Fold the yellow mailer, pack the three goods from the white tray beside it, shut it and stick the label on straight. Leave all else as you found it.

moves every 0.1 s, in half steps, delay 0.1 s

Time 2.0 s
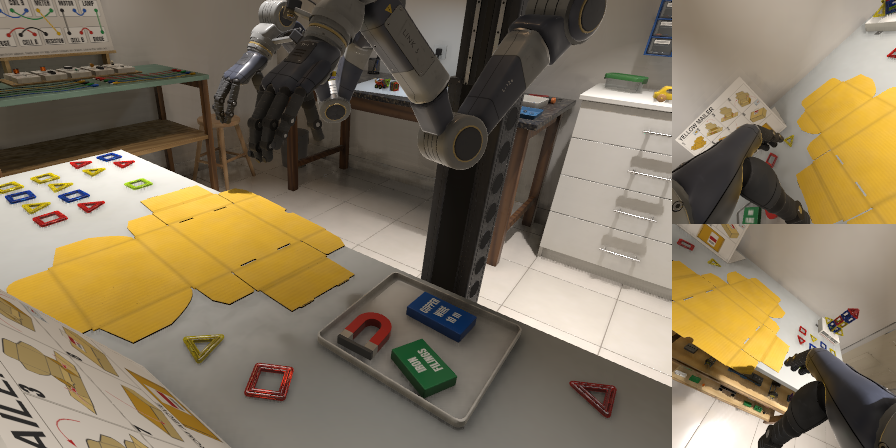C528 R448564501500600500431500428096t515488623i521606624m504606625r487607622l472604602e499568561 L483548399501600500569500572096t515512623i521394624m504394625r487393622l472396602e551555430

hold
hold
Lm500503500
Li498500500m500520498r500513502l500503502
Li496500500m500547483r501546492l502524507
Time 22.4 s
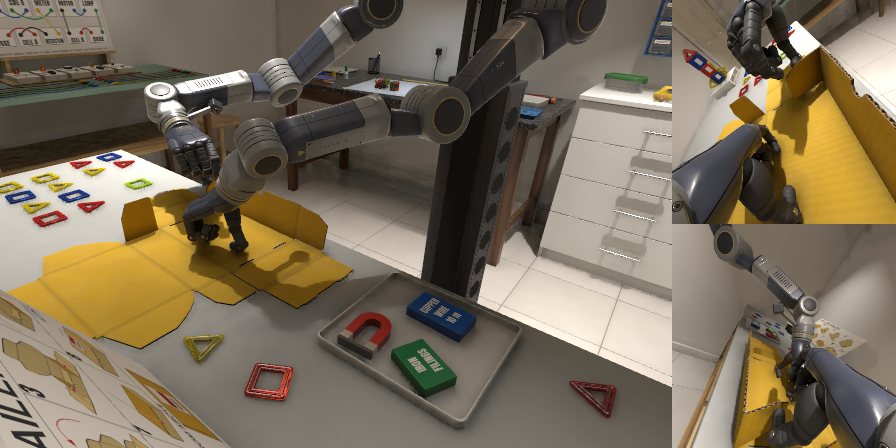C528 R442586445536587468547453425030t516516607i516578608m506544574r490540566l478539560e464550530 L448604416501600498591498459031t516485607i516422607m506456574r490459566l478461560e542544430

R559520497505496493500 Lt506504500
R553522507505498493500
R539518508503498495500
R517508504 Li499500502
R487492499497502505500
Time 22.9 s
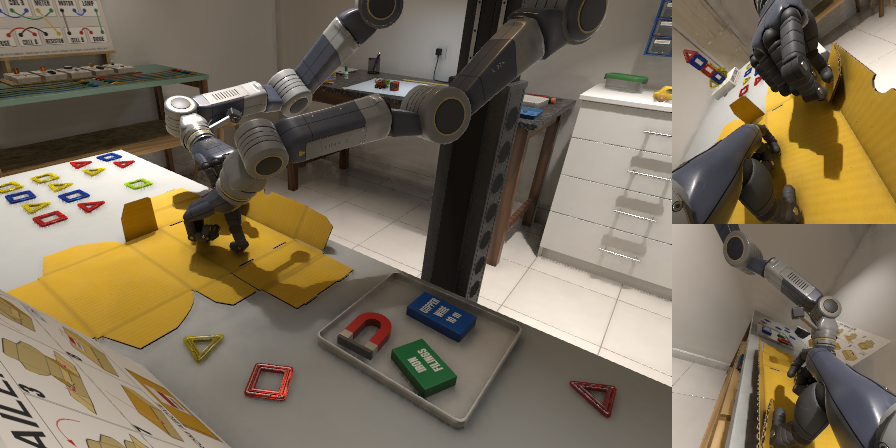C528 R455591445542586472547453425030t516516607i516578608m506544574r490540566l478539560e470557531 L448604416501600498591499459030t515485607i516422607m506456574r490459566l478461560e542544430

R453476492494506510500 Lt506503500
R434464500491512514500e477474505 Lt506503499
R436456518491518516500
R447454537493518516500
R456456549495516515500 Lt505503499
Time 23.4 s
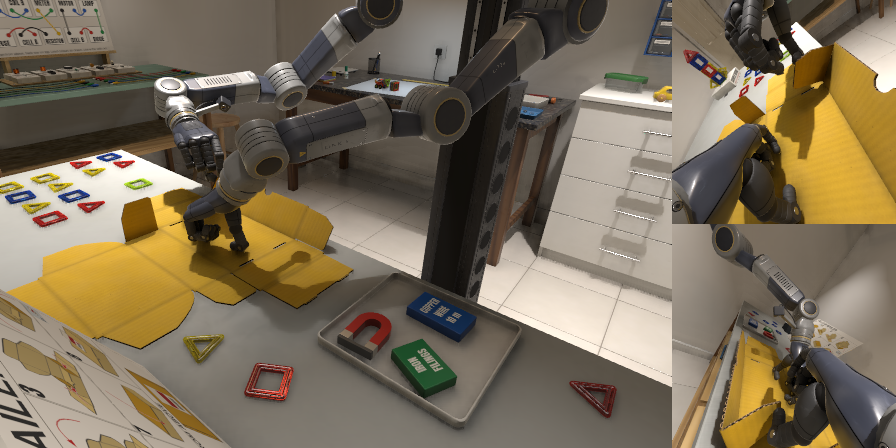C528 R440583447529588463544453423030t516516607i516578608m506544574r490540566l478539560e467553534 L448604416500600499591499458030t516485607i516422607m506456574r490459566l478461560e542544430

R450472552502514518500
R436498551514510524500e483474526
R423516548521508528500e473464516
R418524545523508530500e474464510 Lt504503499
R422526544523508530500
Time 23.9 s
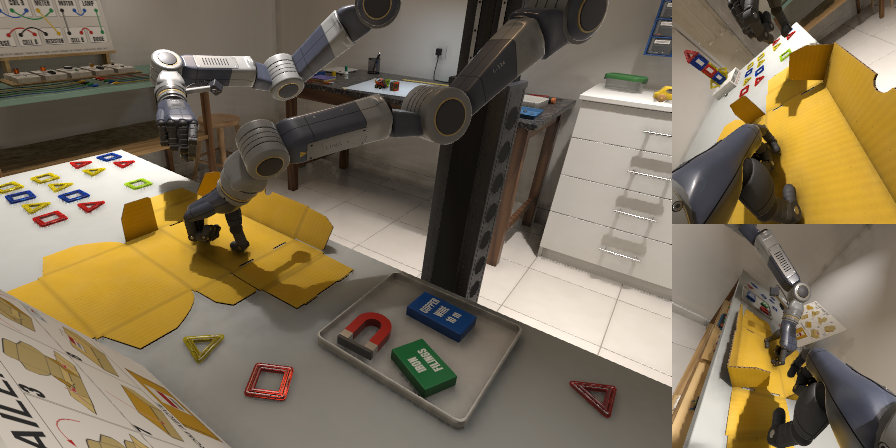C528 R422581461505595470544471415030t516516607i516578608m506544574r490540566l478539560e465549543 L448604416500600499591499459030t516484607i516422607m506456574r490459566l478461560e542544430

R426528543523508530500
R442546534517508523500
R465570518509504512500 Lt503502499
R485582507 Li500501502
R500574498
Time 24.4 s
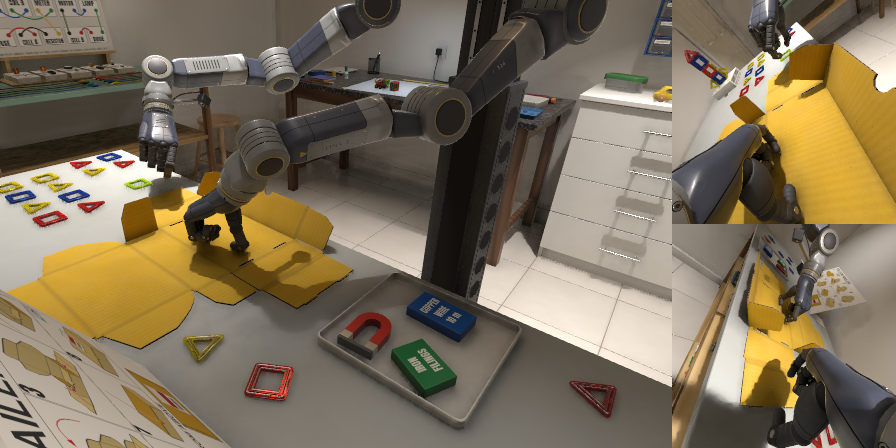C528 R405595471485598484543492410030t516516607i516578608m506544574r490540566l478539560e462545543 L448604416500600499591499459030t516484607i516421607m506456574r490459566l478461560e542544430

R508552492e506510490 Li500502502
R519522485
R517496486505502503500
R514482489512500506500 Lt502502499
R514474489516500509500
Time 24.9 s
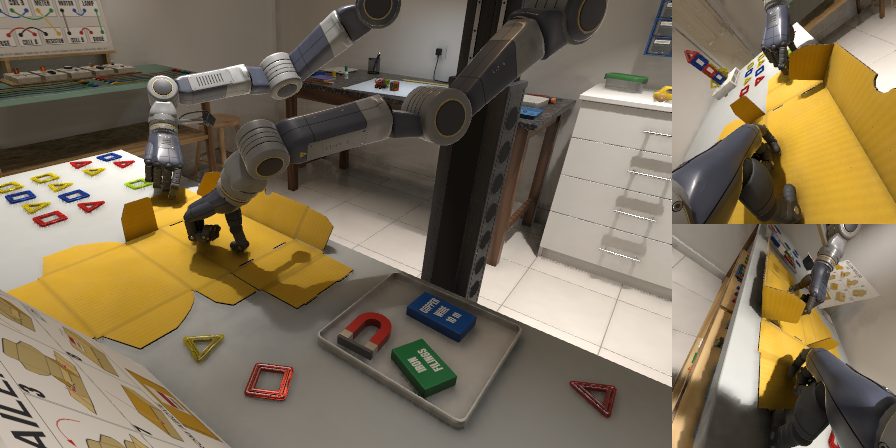C528 R407603469483598487542496409031t515515608i516578608m506544574r490540566l478539560e464548541 L448604416500600499591499459030t517484607i516422607m506456574r490459566l478461560e542544430

R514470489518500508500t502502499
R515472486520500508500
R519474483520500508500t503503498
R522476481520500508500
R524478480518500508500t504504497
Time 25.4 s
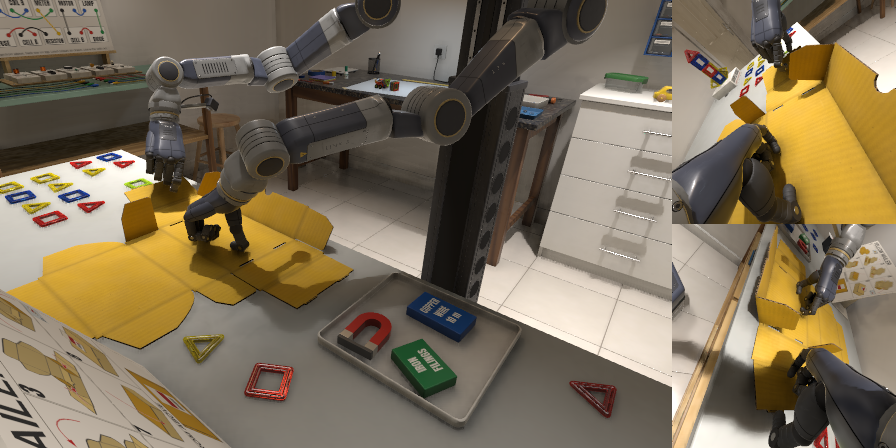C528 R409596468474596505542516411032t514514608i516578608m506544574r490540566l478539560e461544542 L448604416500600499591499459030t516484607i516422607m506456574r490459566l478461560e542544430

R521484483513500505500
R516494488
R510502492502500500500 Lt502502499
Rt503502498 Lt501502499
hold
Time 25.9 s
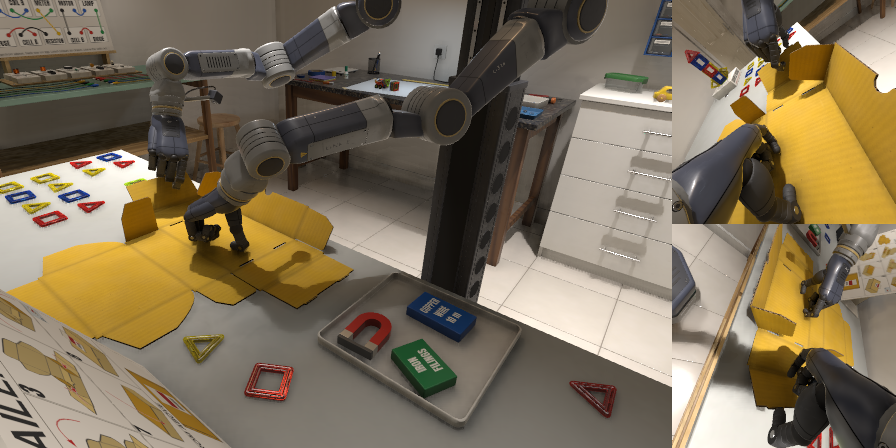C528 R411593467470595513542525413030t515516607i516578608m506544574r490540566l478539560e459541541 L448604416500600499591500459030t516484607i516422607m506456574r490459566l478461560e542544430

R502506500493502495500t503502498 Li500502502
R492512508481502490500
R483516516475500487500t503501499
R479518517473500488500
R481518515473500488500
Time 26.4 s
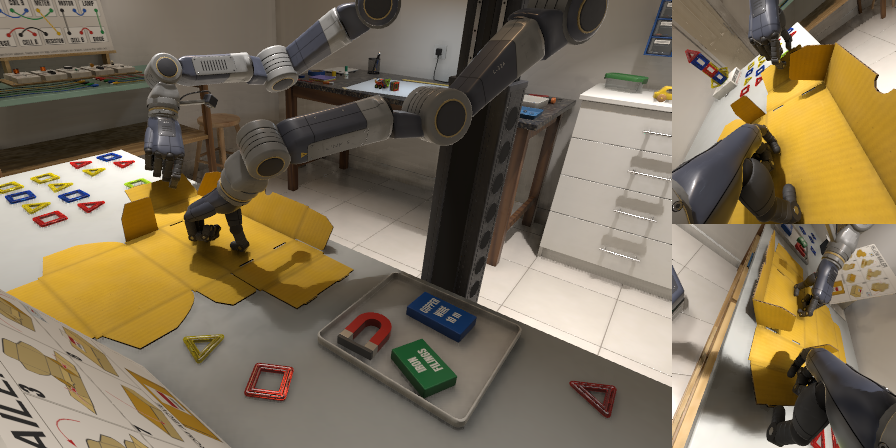C528 R408595469477597500543510410028t518519606i516578608m506544574r490540566l478539560e461544542 L448604416500600499591500459030t516484607i516422607m506456574r490459566l478461560e542544430

R487520513473500488500t498498501
R492524508473500488500 Lt501501499i500503502
R495528505475500487500
R504524499479500490500t499499500
R510512492
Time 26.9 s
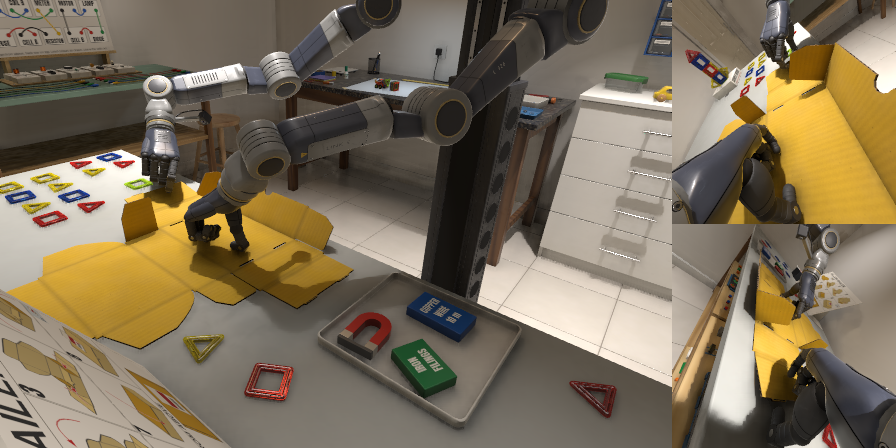C528 R405602470489596475542482411030t517517607i516578608m506544574r490540566l478539560e463548540 L448604416500600499591500459030t516484607i516422607m506456574r490459566l478461560e542544430

R517500486
R524494480e506506509
R530480477e507506515
R531458475e505504515
R530444477
